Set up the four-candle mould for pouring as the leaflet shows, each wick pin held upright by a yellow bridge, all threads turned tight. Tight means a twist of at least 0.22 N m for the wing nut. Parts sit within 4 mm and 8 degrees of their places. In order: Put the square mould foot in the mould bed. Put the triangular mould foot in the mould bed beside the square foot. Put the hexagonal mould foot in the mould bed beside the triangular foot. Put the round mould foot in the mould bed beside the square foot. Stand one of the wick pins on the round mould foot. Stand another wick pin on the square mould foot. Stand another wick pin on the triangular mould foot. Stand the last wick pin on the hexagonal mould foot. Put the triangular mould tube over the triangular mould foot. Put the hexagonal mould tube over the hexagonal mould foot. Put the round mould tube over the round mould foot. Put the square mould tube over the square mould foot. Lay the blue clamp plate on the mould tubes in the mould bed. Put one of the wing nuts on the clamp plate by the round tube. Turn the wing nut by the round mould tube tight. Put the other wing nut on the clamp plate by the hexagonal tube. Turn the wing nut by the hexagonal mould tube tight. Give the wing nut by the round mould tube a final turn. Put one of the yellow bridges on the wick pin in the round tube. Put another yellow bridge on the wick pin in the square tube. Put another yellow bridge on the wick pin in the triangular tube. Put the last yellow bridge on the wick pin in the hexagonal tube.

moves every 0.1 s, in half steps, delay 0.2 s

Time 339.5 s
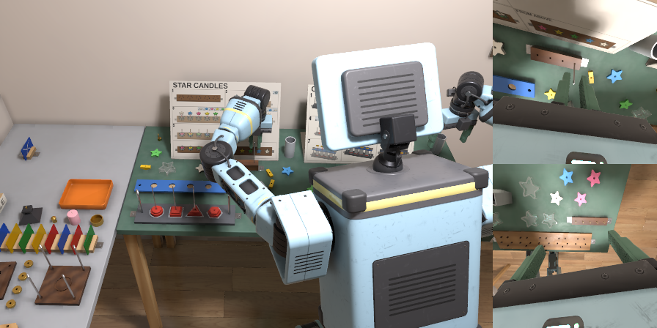C543 R668729524500600500597500525110e729703486 L512762553500600500600500501014e485716481

hold
hold
L500486500
L500470500
L500454500
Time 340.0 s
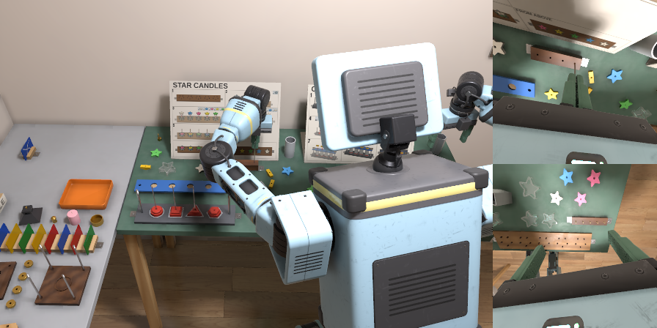C543 R668729524500600500597500525110e729703486 L512762553500600500600500501001e485716481

L498448498
L491458483e485478487
L480476463e464488470
L462492436e439500447
L449498413e424506428
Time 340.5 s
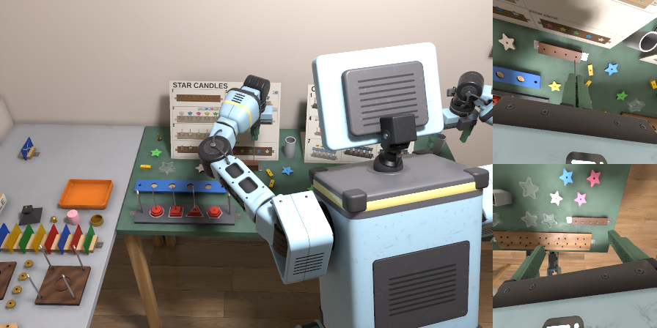C543 R669729524500600500597500525110e729703486 L511751550500600500600500501001e484710481

L445500401e423508416
L446502399e429508410
L443502401e437506406
L443504401e443506401
L443502401e450502395
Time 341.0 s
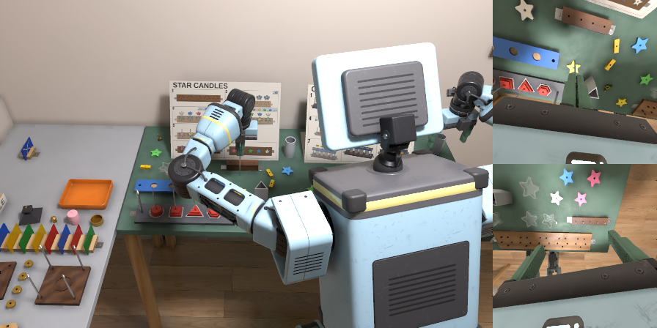C543 R668730524500600500597500525110e729703486 L498751526500600501600500501001e465711461

L444504399e458500391
L445502403
L449504409
L464514432
L478518461
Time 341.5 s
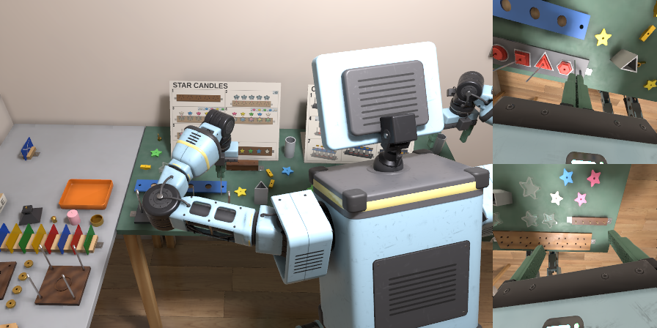C543 R668729524500600500597500525110e729703486 L484751502500600501600500501001e453712433

L491512483
L496504496
hold
hold
hold
L500504502
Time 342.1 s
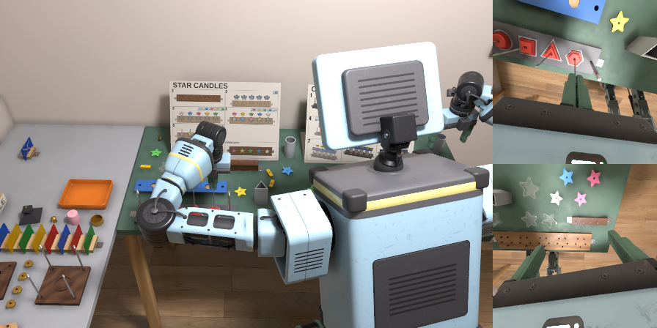C543 R668729524500600500597500525110e729703486 L479754492500600500600500501001e451712421

L500508502500502498500
L500512500
L498512500
L498510500
L500510500
L502512500
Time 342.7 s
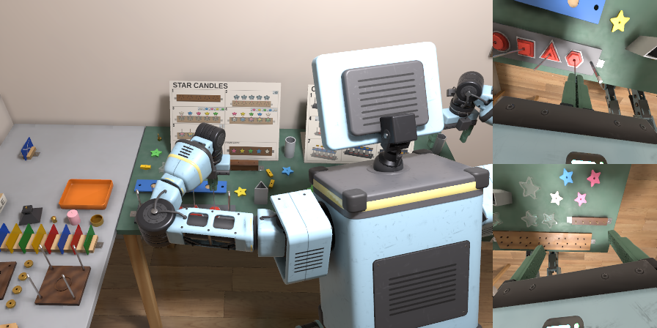C543 R668729524500600500597500525110e729703486 L479756492501600500600499500001e451712421

L500510500
L500510500
L500510500
L500510500
L500510500
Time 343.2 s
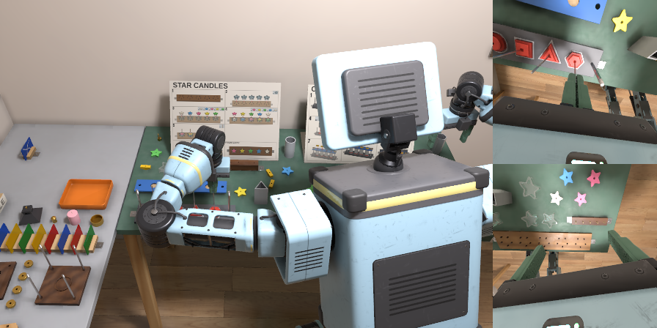C543 R668729524500600500597500525110e729703486 L479759492501600500600499500001e451713421

hold
hold
hold
L500500500
hold
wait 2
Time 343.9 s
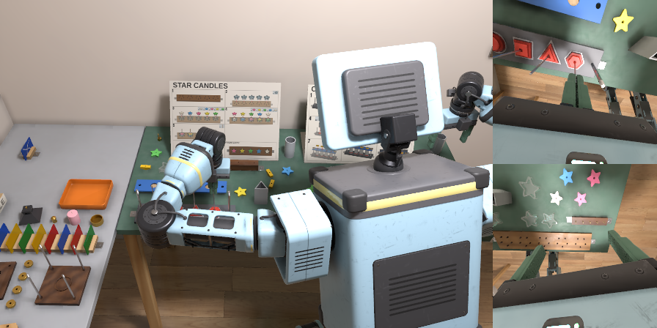C543 R668730524500600500597500525110e729703486 L479759492501600500600499500001e451713421

L500500500500500500514
hold
hold
hold
L500492500
L500472500
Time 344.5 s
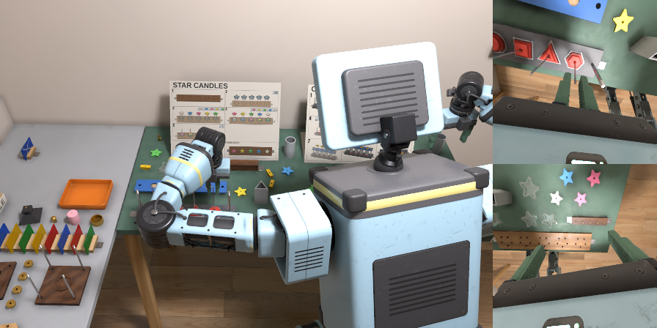C543 R668729524500600500597500525110e729703486 L478760492501600500600499500015e451713421

L508462504500502500500
L524474509500508500500
L545494519500516502500
L572514530500526502500
L592526537500534500500
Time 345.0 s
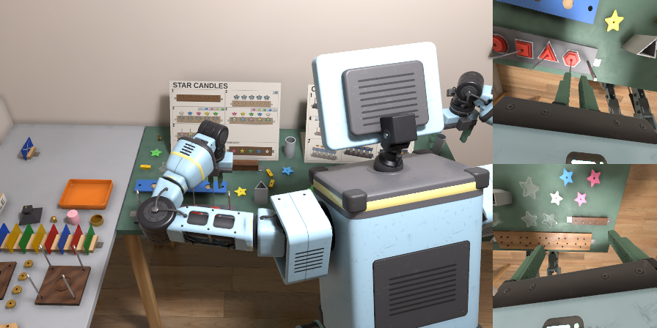C543 R668729524500600500597500525110e729703486 L482754493501600500600499496015e451712423

L600530540500536500500e523514585
L600530540500536500500e529512588
L598528540500534500500
L588526535500530500540
L569520526500524500500
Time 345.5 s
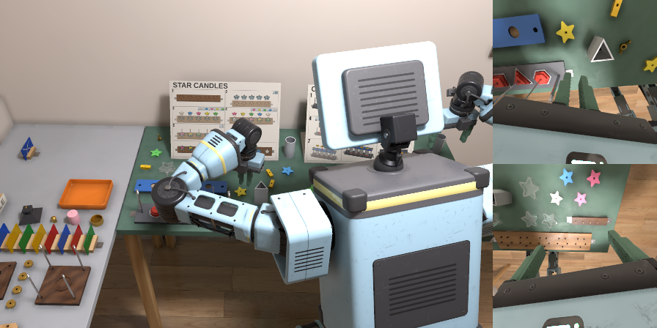C543 R668729524500600500597500525110e729703486 L507761504500600500594500466015e456716444

L543512518500516500500
L520506507
hold
hold
hold
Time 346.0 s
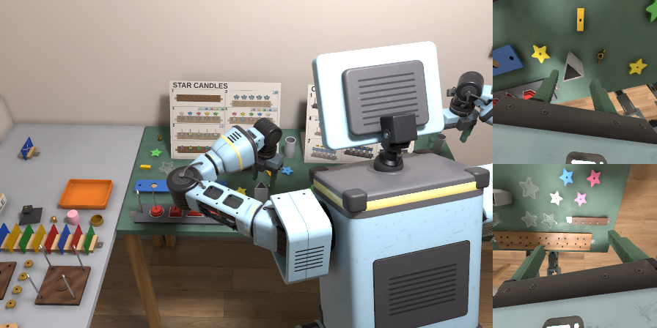C543 R668729524500600500597500525110e729703486 L520764509499600500587500451055e464719458

hold
hold
L498514500
L498528500502500498500
L500534500
L500534500
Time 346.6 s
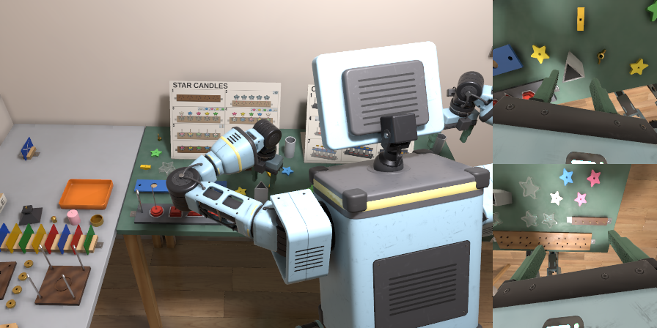C543 R668729524500600500597500525110e729703486 L520766509500600500587500452055e464720458

L500530500
L500524502
L500514500
hold
L500500500
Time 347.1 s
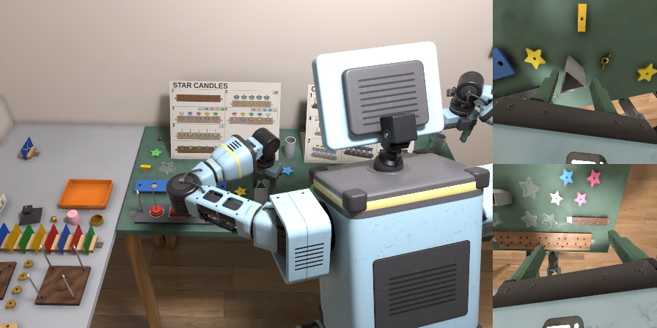C543 R668729524500600500597500525110e729703486 L519774509500600500587500452055e463724456

L500500500500500500460
L500500500500500500460
L500500500500500500460
L500500500500500500490
L500500500500500500490
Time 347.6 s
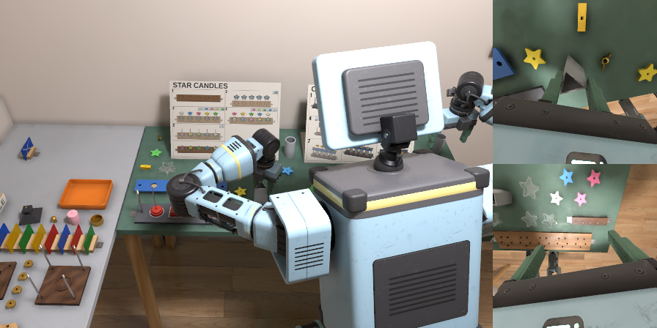C543 R668729524500600500597500525110e729703486 L519774509500600501587500451040e463724456

L500500500500500500490
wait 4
L500476500e500484504
L500448500e498470506
L500420500
L496404500
L484396495
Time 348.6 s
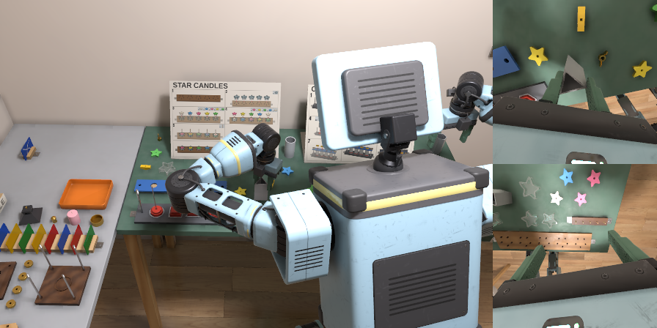C543 R668730524500600500597500525110e729703486 L519767509500600501587500452039e463721457

L468402490
L443420483e478450461
L421438476e469452438
L407458473e468474428
L401474470e470492424
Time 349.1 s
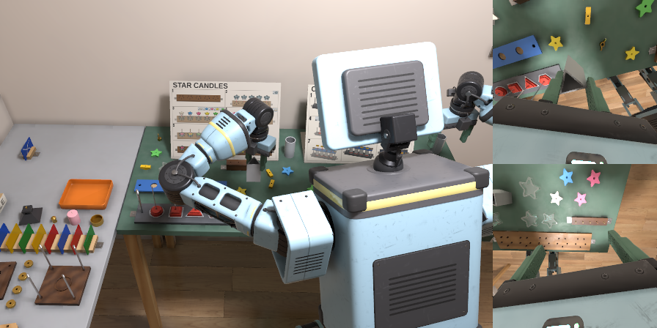C543 R668729524500600500597500525110e729703486 L510742506500600501587500451039e461709453

L398482468498502500500
L398482468
L400484468
L399484470
L401488470
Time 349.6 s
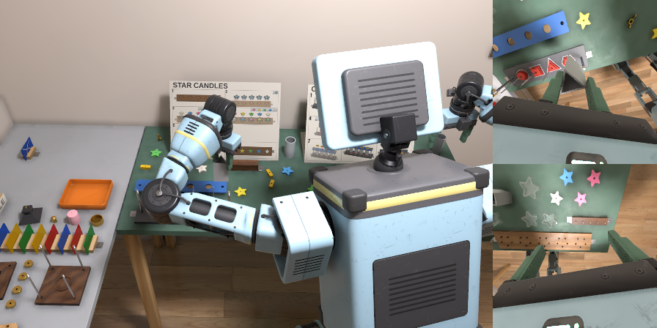C543 R668729524500600500597500525110e729703486 L484735498501600500587499451039e453706433

L413496473
L447516483
L480532495
L498524502
L500510500
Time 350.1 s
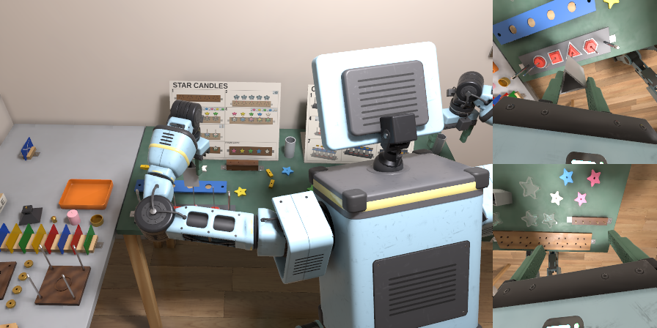C543 R668729523500600500597500525110e729703486 L463736491501600500587499451039e451707420

hold
hold
L504514502
L506534502502500502500
L504558500
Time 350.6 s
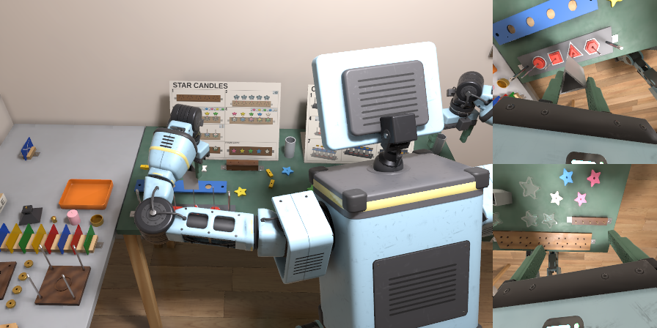C543 R668729524500600500597500525110e729703486 L463738491501600500587500451039e451708419

L502574500
L500584500
L500586500e499508486
L500570500
L500548500
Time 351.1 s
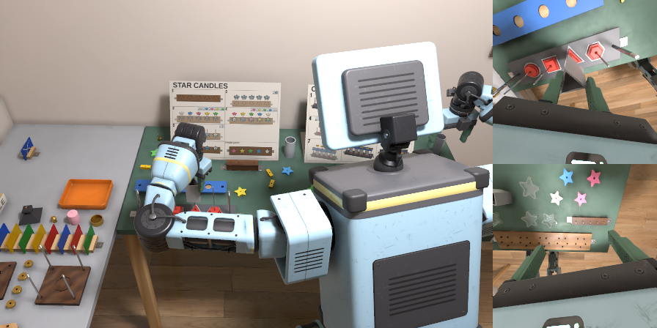C543 R668729524500600500597500525110e729703486 L464757491500600501587501451039e451712417

L500526500
hold
hold
hold
L500502500498500498500
L500506500
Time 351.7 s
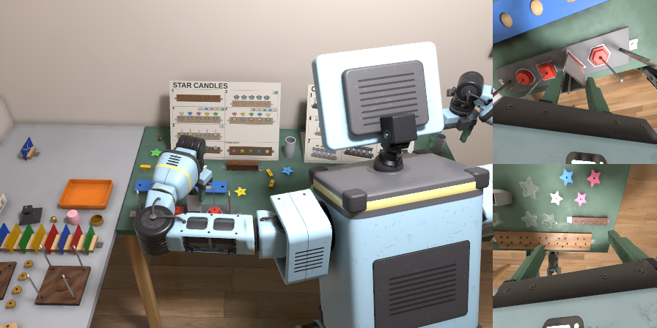C543 R668729524500600500597500525110e729703486 L464766491500600501587501451039e451713415

L500508500
L498508500
L500510500
L500510500
L500510500
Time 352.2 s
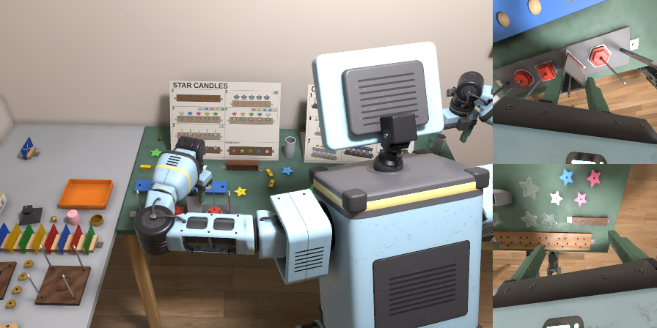C543 R668729524500600500597500525110e729703486 L464767491501600500587500451039e451713416

L500508500
L500508498
hold
hold
L500500500500500500500
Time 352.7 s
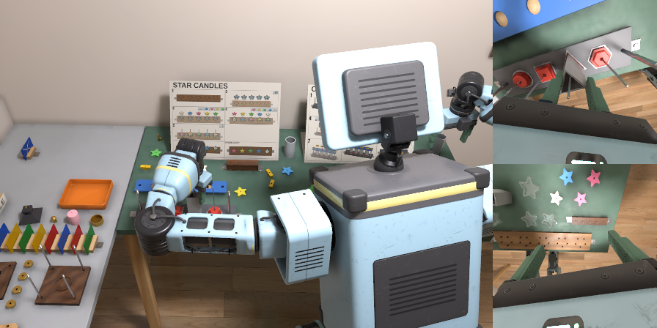C543 R669729523500600500597500525110e729703486 L464769491500600501587500451039e451713416

hold
hold
hold
R507500514500506500460 L500502500500500500510
R514504531500514500460 L500498500500500500509
R523522553500526500460 L500480500498500500500
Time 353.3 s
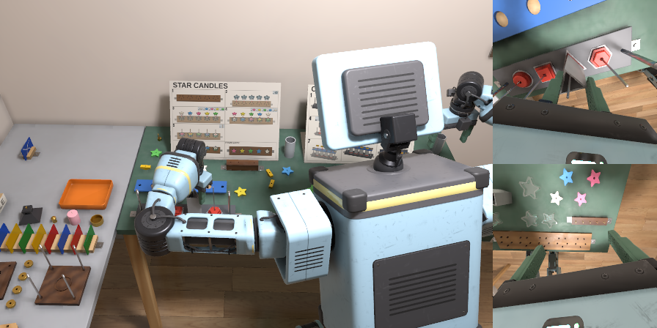C543 R668729524500600500597500525110e729703486 L464769491500600501587500451039e451713415

R532540572500534500460 L500458500
R538548580500536500471 L500448500
R538550580502538500500 L500442500
R538548580502538500500 L500426502
R537548582500538500500 L500410500
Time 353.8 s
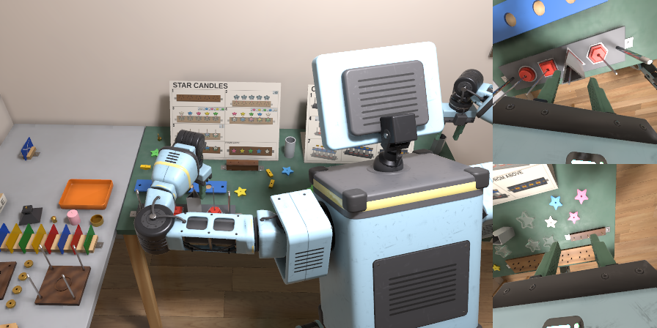C543 R676738541500600499600500498052e728705488 L464760491500600500587500451048e451712416

R537548582502538500500 L508404494
R537550582502538498500 L519408485
R538550580502538498500e476502535 L540426468
R535550582502538500500e472500536 L561450451
R536546580502538500500 L571472444498500500500
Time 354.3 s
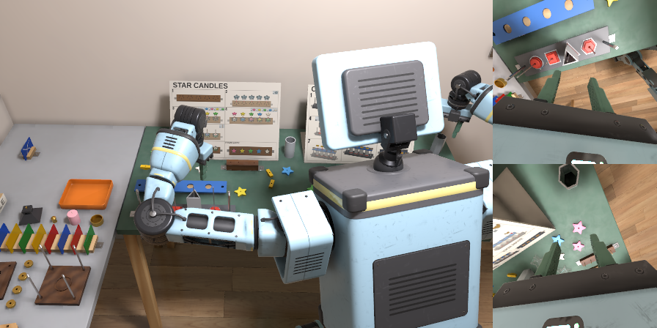C543 R686751562500600499593500463052e724707495 L467736489501600500587500451048e451708419

R534546576502536500500 L571488442
R527536562502528500500 L557496455
R520524543502520498500 L540498468
R511512523 L521500483
R504504506500504500500
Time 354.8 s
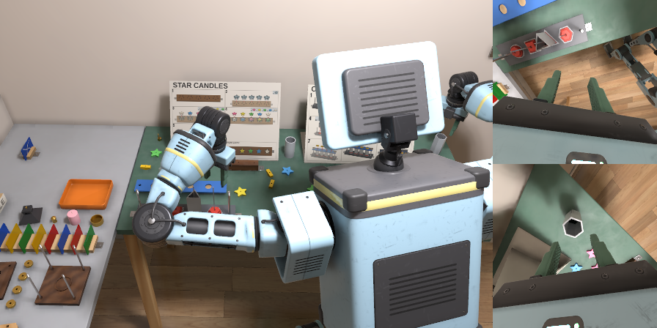C543 R695762581499600500578500437052e715709506 L483731476500600500587500450048e451706414

hold
hold
R502516502
R504534502502500498500
R504542500
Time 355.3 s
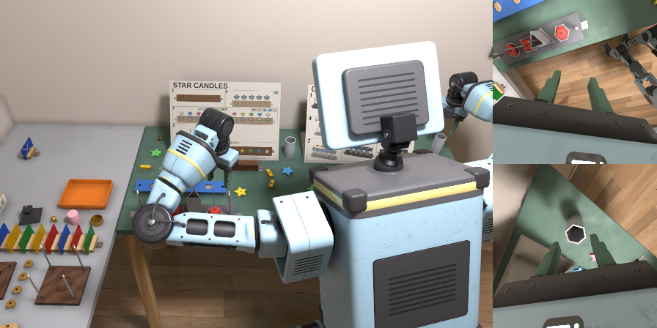C543 R696763583500600500576500435052e713709507 L485731475500600499587499451048e451706413

R502540500
R500536500
R500530500
R500516500
hold
